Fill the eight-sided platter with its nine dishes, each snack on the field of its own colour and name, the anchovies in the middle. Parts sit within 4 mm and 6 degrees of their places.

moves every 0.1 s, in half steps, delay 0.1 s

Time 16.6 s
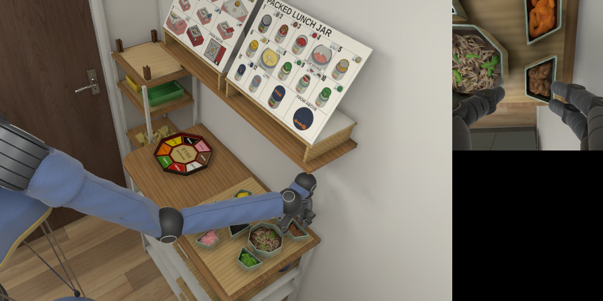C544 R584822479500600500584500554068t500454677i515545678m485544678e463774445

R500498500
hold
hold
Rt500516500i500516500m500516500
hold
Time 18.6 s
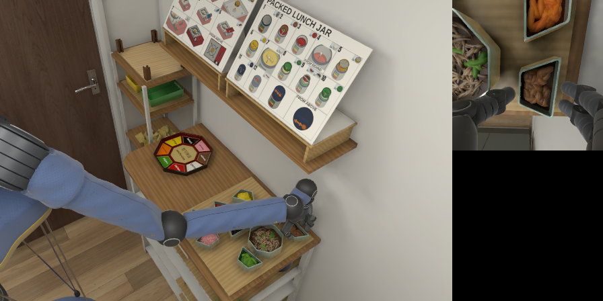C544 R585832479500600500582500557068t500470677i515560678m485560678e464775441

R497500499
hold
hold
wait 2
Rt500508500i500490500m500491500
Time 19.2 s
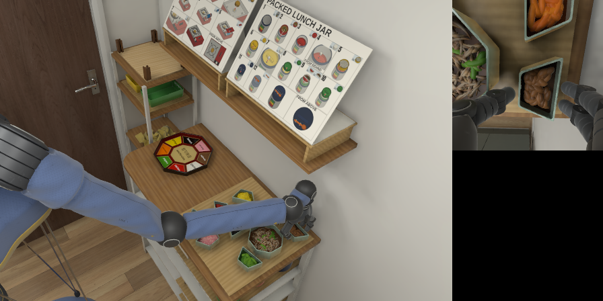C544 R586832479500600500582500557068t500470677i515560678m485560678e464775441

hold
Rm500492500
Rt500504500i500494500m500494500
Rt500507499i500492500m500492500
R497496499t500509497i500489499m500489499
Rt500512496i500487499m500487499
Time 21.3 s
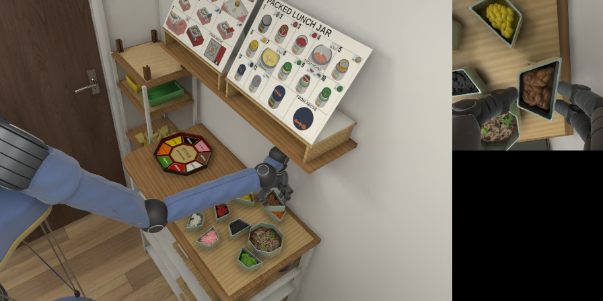C544 R557816510501600500593500536054t500475677i515552678m485551678e444782459

R410496596500520500500
R410494596502520499500
R410496596503520501500e461504531
R411496595501520502500e465502532
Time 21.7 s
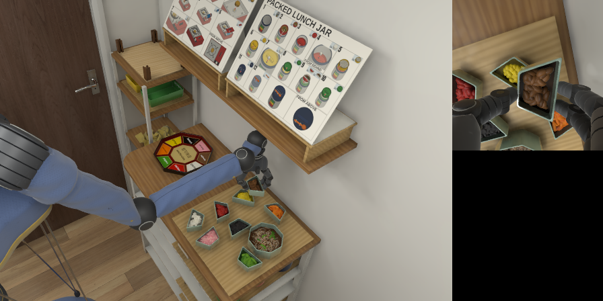C544 R538816531501600500598499522054t500475677i515552678m485551678e433785464

R411496595501520502500e470500527
R411498595503520501500e471500525
R410496596503520501500e473496529
R411496595502520499500e477494529
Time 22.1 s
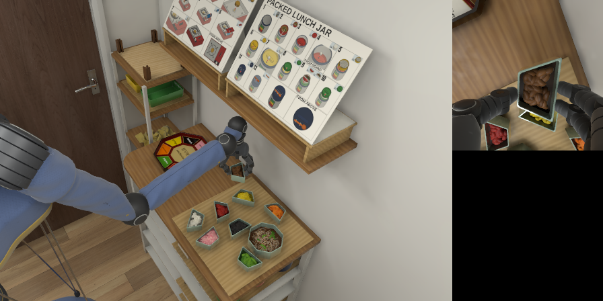C544 R522816550500600500600500508054t500475677i515552678m485551678e428785468

R411496595502518499500
R411496595503520501500
R411494595503520501500
R411494595503520501500
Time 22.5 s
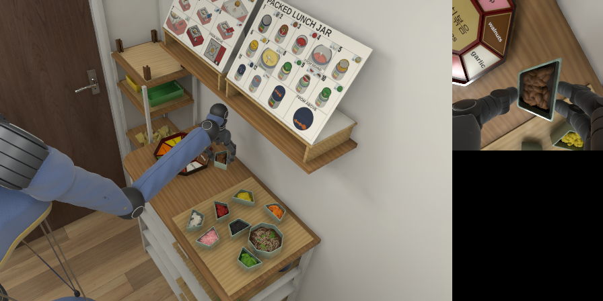C544 R501816573501600500600499491054t500475677i515552678m485551678e422783475

R411498593502518499500
R421506582500518500500
R435516568501514502500
R461524542503508501500
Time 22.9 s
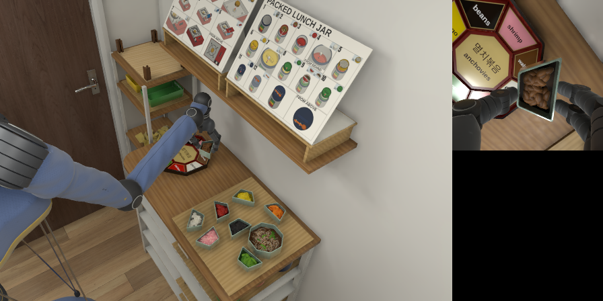C544 R485818591500600499598499479054t500475677i515551678m485551678e419780482

R481528517
R496518500
R497504497
hold
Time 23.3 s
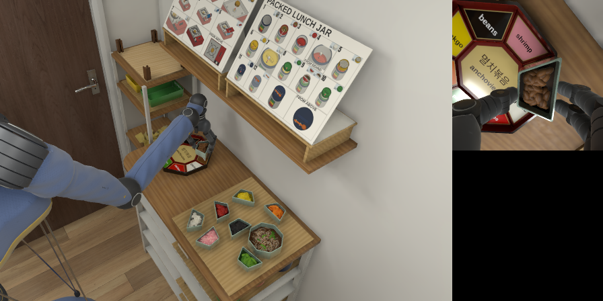C544 R483823593500600500597500477054t500475677i515551678m485551678e419781482

hold
R501506497502502499500
R506514498
R506522498
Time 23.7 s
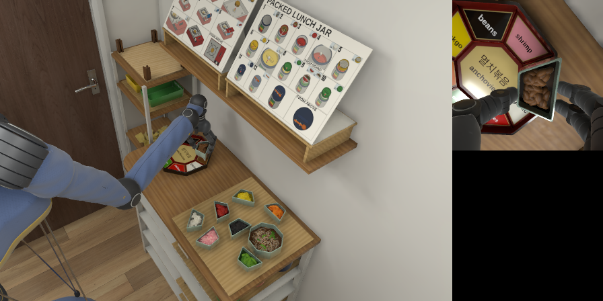C544 R483824593500600500597500477054t500475677i515551678m485551678e418781482

R502526499
R499526498
R497522499
R497514499
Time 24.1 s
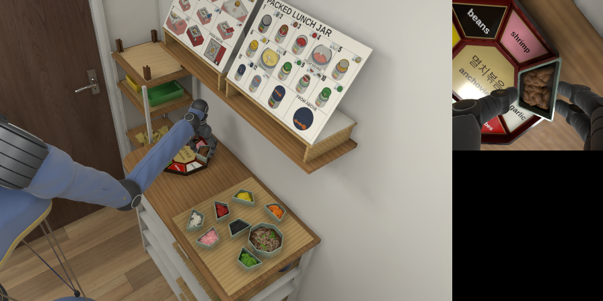C544 R484831593500600500597500477054t500475677i515551678m485551678e419782480

R497510499
R497504499
R497502499
hold
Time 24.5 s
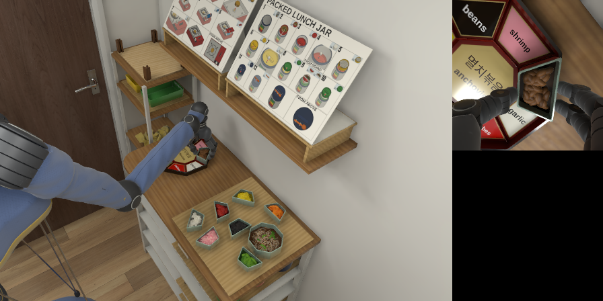C544 R484833593500600500597500477054t500475677i515551678m485551678e419782480

R497498499
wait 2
Rt500502499i500499500m500499500
R497496499t500501500
Rt500499500i500501500m500501500
R497492499t500499500i500501500m500501500
R497476499t500497500i500503500m500503500
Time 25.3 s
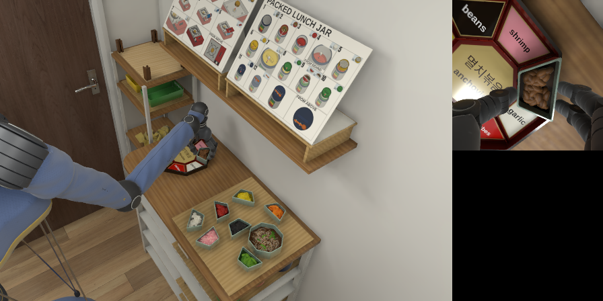C544 R484833593500600501597500477058t500473678i515553678m485553678e419782480

R497456497t500496500i500504500m500504500
R497440477t500481499i500511500m500511500
R496438450503500497500t500469499i500518500m500518500e482520477
R496454422513498490500i500513500m500513500e460546439
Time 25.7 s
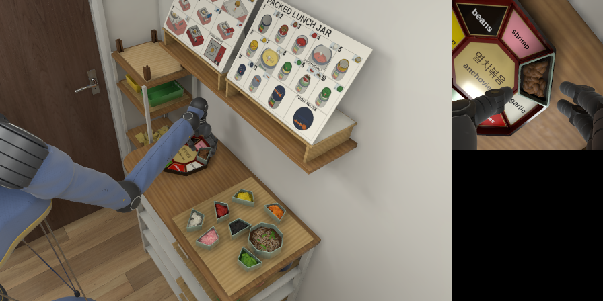C544 R484824590501600501597500477076t500462678i515560678m485560678e418782480

R495474403524498484500i500505500m500505500
R496484396530498479500i500497500m500497500
R496486400531498476500i500494500m500494500
R495488405533498476500i500493500m500493500
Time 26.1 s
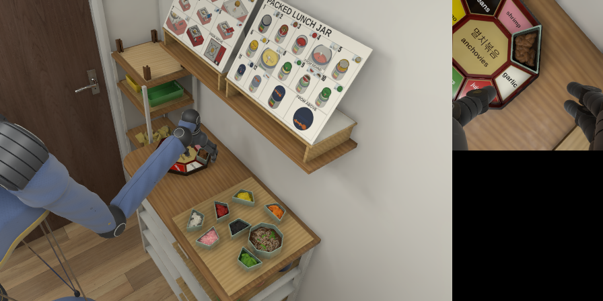C544 R484817568516596523597490477104t500441677i515567678m485567678e404798453

R496488400531498474500i500493500m500493500
R494488392526500474500i500493500m500493500
R494490386518500480500
R498496380502500490500
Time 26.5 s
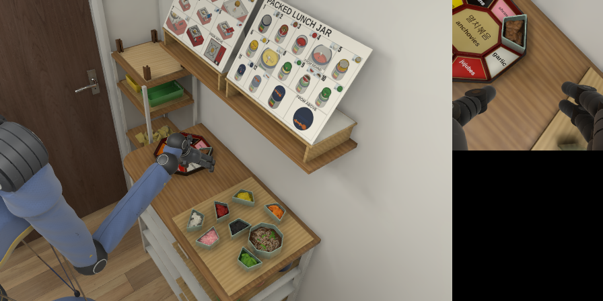C544 R484815546531586540594478475097t500440677i515559678m485559678e393805422

R500504379484500502500
R502510380467500516500
R502518380458500528500
R503520382452498537500
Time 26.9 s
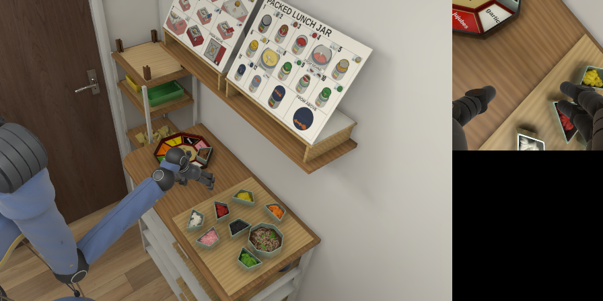C544 R484817520522595524596483479096t500440677i515558678m485558678e379805427

R503516386459498532500
R501510393473498520500
R499510409484500509500
R498512438491500504500
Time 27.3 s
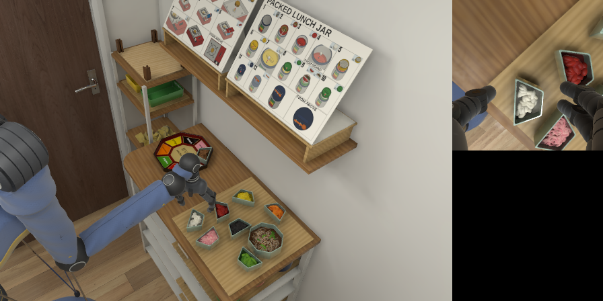C544 R484821498506600505598495483096t500440677i515558678m485558678e379805430

R499510466494500502500
hold
hold
R498498501
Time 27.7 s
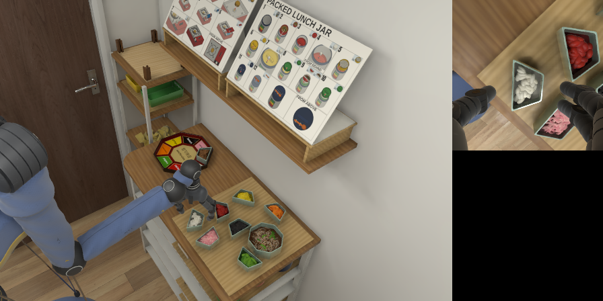C544 R484823493504600503598496483096t500440677i515558678m485558678e378805428

hold
R497504497499500503500t500504500i500492500m500492500
R499518498498500505500t500508500i500488500m500488500e503498512
R500530500496500506500t500509500i500488500m500488500e506498508
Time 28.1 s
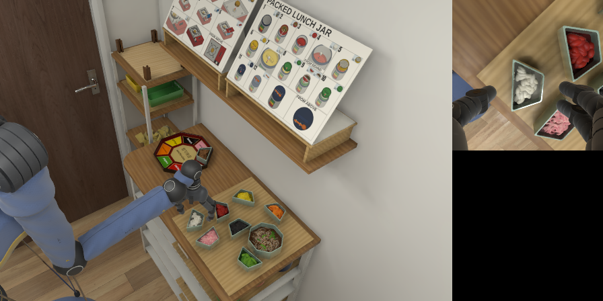C544 R484824493503600502598497483090t500442677i515555678m485555678e379805429

R500536500495500504500t500508500i500488500m500488500e508500499
R499532498497500503500t500511500i500488500m500488500
R499522498t500511500i500490500m500490500
R497510499t500511500i500495500m500495500
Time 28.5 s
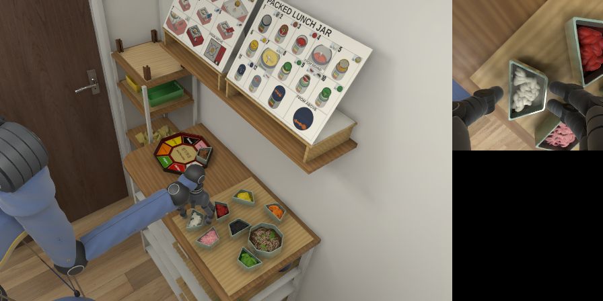C544 R485831493499600500599501483064t500454677i515540678m485540678e379805429

Rt500505500i500497500m500501500
Rt500504499i500497499m500497499
Rt500513497i500488498m500488498
R498490501t500522494i500481496m500480496
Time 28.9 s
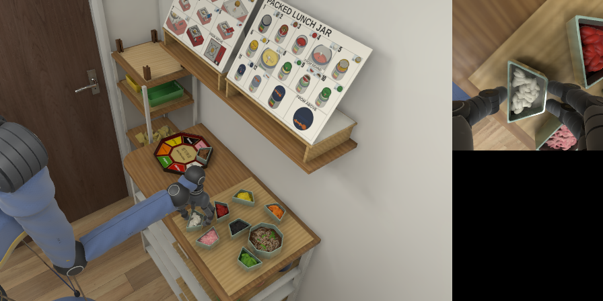C544 R484832493500600500599500483056t500459677i515538678m485538678e379805428

R497470499503500497500t500523494i500481496m500481496
R496448506504494494500
R494434522507482491500t500520495i500484497m500484497
R492442544506466489500t500519496i500485497m500486497
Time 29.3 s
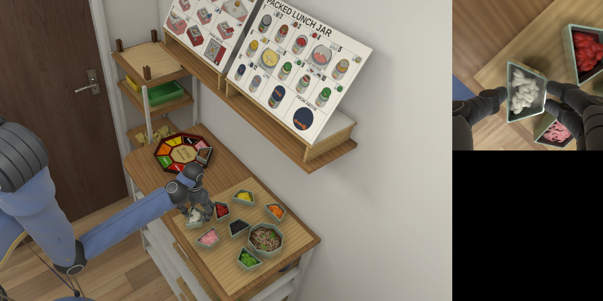C544 R484825494502600502599498486054t500460676i515536678m485536678e379805429

R490468565501450493500t500517496i500486497
R489488578497440497500t500516496i500487497m500487497
R491496584497436499500i500488497m500488497e516488565
R491496584497434499500t500515497m500488498e512484566
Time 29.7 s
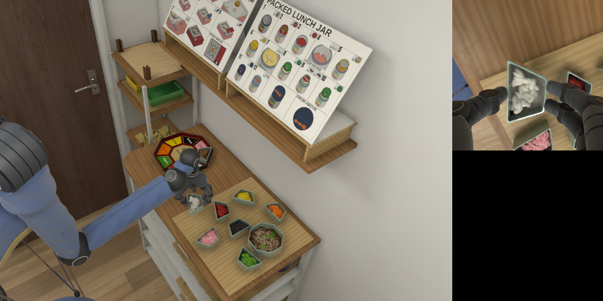C544 R483820509505600504597494524054t500460676i515536678m485536678e380804437

R489496583497436499500e515484563
R488494581497436499500e520484559
R490494580496436500500e531488543
R490494582496436500500e535486542
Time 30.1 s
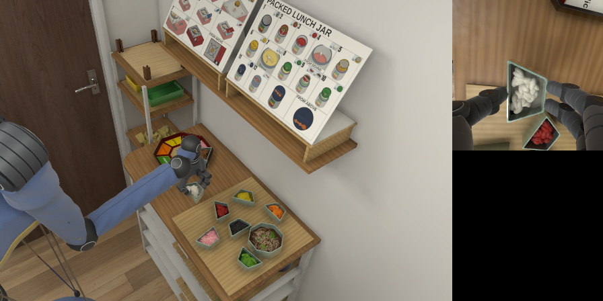C544 R481820527503600504574495567054t500460677i515536678m485536678e383801450

R490496582496436500500e528482551
R489496583498436501500e520476563
R489494583498436501500t500514497i500489498m500489498e523474562
R490494580496438502500e529476555
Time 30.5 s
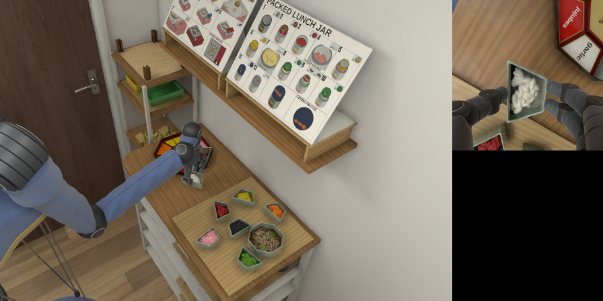C544 R479820547501600502529498596054t500460677i515536678m485536678e391795463

R490496582496436502500e530474557
R490496582498436501500e527470560
R489494583500436500500e524468559
R489494578502438499500e524468553
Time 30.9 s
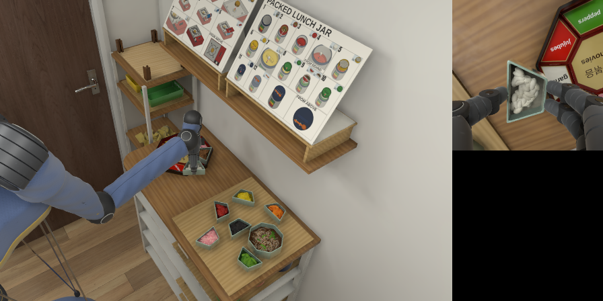C544 R478820565499600499481501598054t500460677i515536678m485536678e396789476

R490498569502446499500e524470547
R492502555502458499500
R493508535502470499500
R497508519502484499500
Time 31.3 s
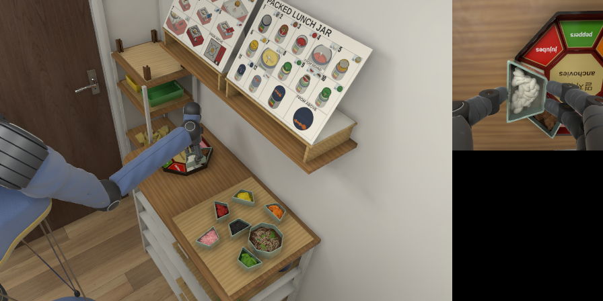C544 R476822577500600499450500587054t500460677i515536678m485536678e400785483

R496504506502494499500
hold
hold
hold
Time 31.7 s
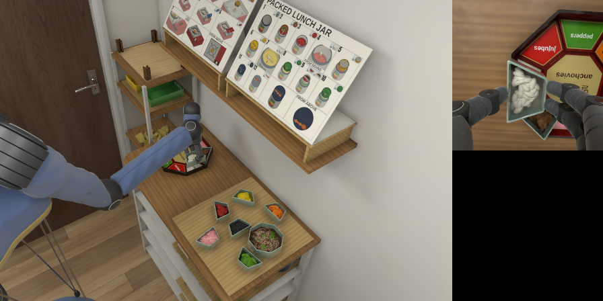C544 R476823578500600500447500585054t500460677i515536678m485536678e400785483

R496504502
R497514503
R496524502
R496528500
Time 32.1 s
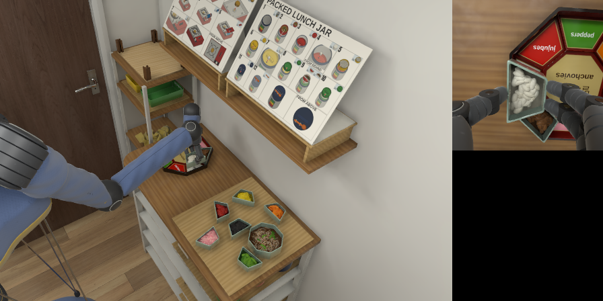C544 R476825579500600500448500585054t500460677i515536678m485536678e401785482

R496526500
R498520501
R497514499
R497510499
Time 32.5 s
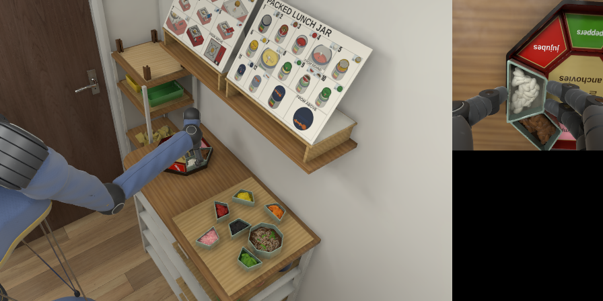C544 R476831579500600500448500585054t500460677i515536678m485536678e403786479

R497506499
R497502499
hold
R497498499
hold
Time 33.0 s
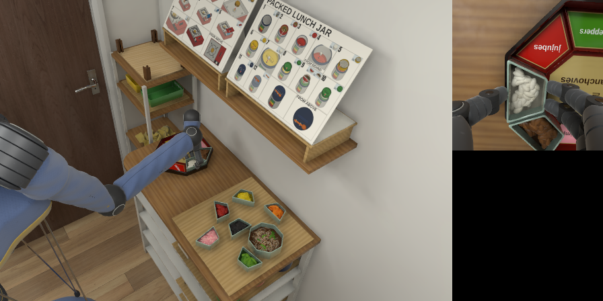C544 R476833579500600500448500585054t500460676i515536678m485536678e404787478

hold
R502498495
R506498489
R510498483
R512498478
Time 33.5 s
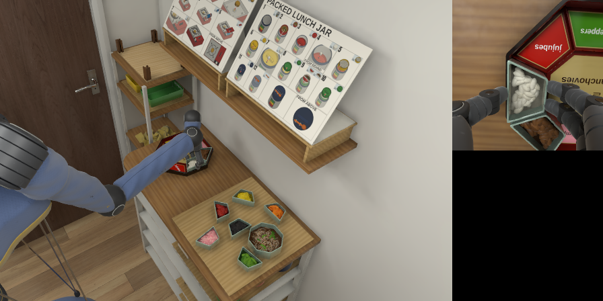C544 R477833577500600501447499585054t500460676i515536678m485537678e404787478

R512498478
R511498478
R508498484
R505498487
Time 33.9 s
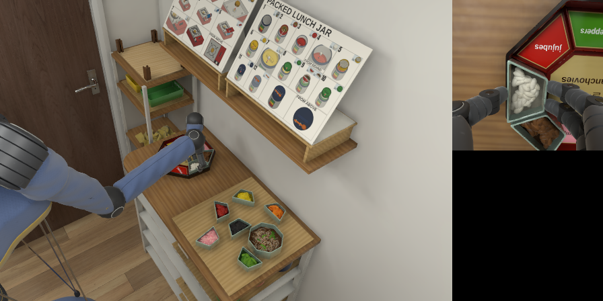C544 R480833573500600501447499585054t500460676i515536678m485537678e404788476

hold
R497498499
hold
hold
Rt500510498i500491498m500491498
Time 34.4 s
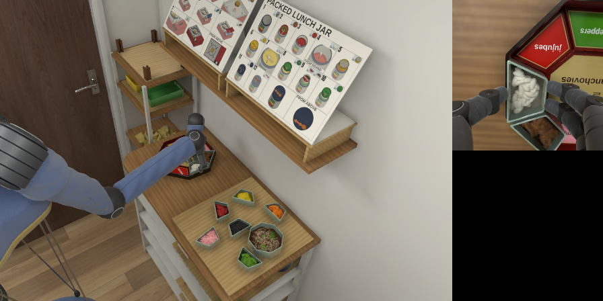C544 R480833573500600500448500585055t500459677i515536678m485537678e404788476

R497496499t500503500i500497500m500497500
Rt500499500i500501500m500501500
R497492499t500498500i500502500m500502500
R497476499t500497500i500503500m500503500
R498458496t500496500i500504500m500504500
R509442479t500489500i500513500m500513500
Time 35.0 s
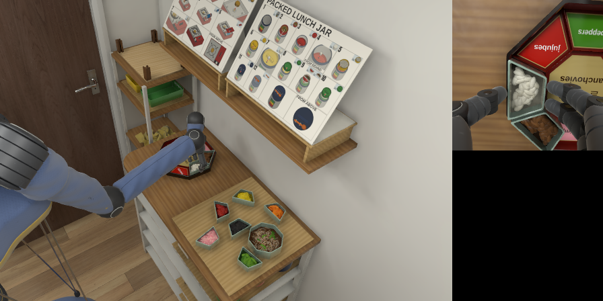C544 R480830573500600501448500585060t500457677i515539678m485539679e403788477

R520436455503500497500t500484500i500519500m500519500
R534450425516498487500t500487500e471520471
R545470399528498478500m500509499e465544426
R545482395532498472500e474552396
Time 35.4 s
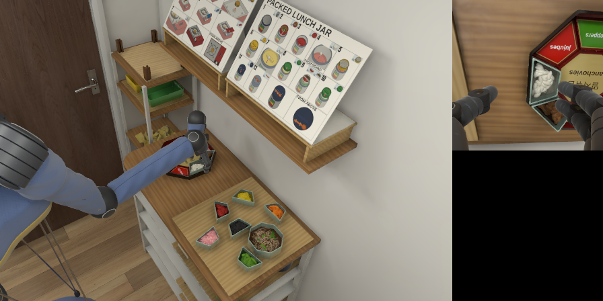C544 R488819558508599512447494584094t500441677i515557679m485557679e394791472

R541482405532498467500e494554370
R537484416529498466500e520550349
R533488424522498474500e543540342
R532492426515498479500e558528331
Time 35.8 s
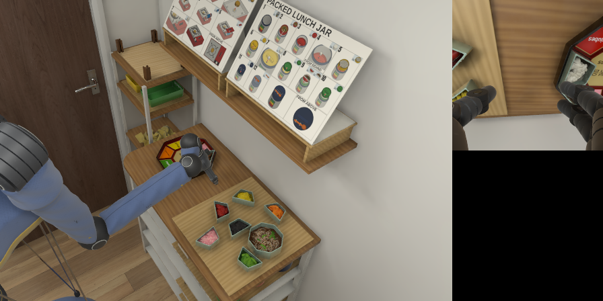C544 R497816540530590531444490582096t500440677i515558678m485558678e396802443

R532494426510498483500e546518349
R541496412500498489500e495510441
R550498406488500498500e454502545
R542502424482502508500e444490612
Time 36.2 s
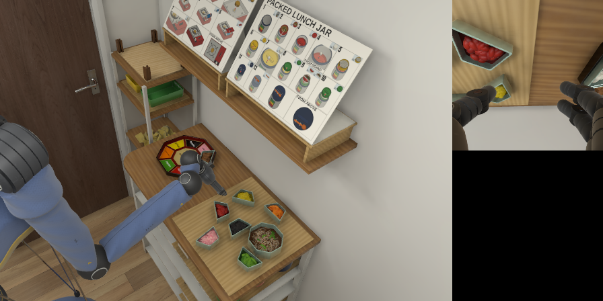C544 R507815522536588532442494581096t500440677i515558678m485558678e395804430

R533506443480502515500e468480617
R529506449478500515500e499480587
R535506438473500520500e531480561
R548510417467500531500e569476556
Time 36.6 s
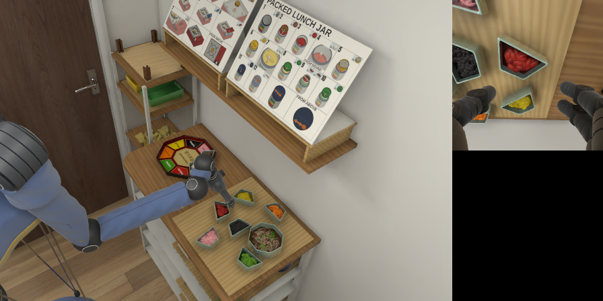C544 R514817509524595519442499582096t500440677i515558678m485558678e391799452

R554512406468500537500
R547510416475500530500
R537506428483500518500e568502461
R525506446489498509500e552514431
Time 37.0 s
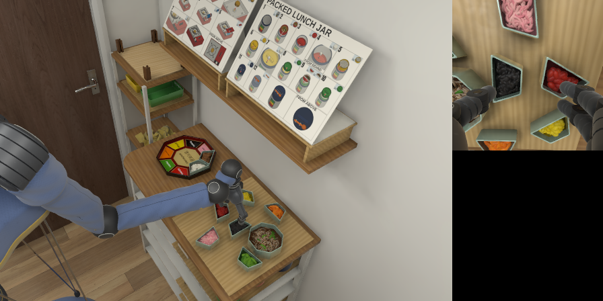C544 R523820493504600504442499581096t500440677i515558678m485558678e403795460

R516510459e534510451
R508506482498500501500e518502482
hold
hold
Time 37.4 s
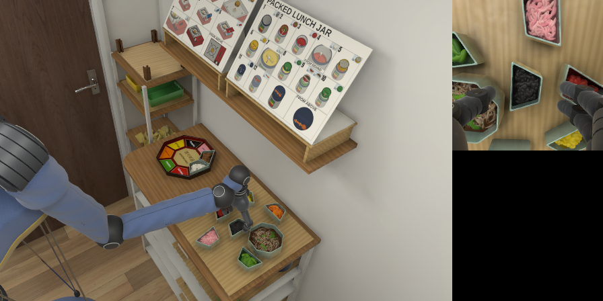C544 R526822486501600500441500581096t500440677i515558678m485558678e409797451

R497498499
R497496497500500500500
R497496499
R499502498t500507500i500494500m500493500
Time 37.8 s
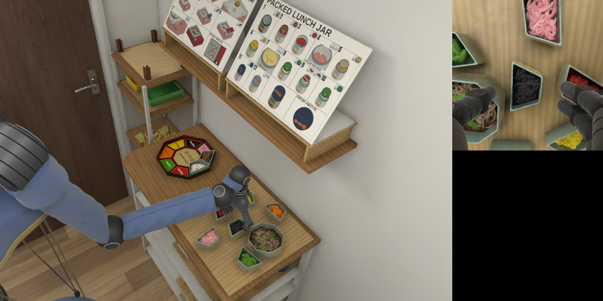C544 R526822486501600500441500581096t500440677i515558678m485558678e409797451

R500518496500502500500t500513500i500489500m500488500
R500530494499502503500i500489500m500488500
R500538494499502503500t500511500i500488500m500488500
R500536496t500511500i500488500m500488500
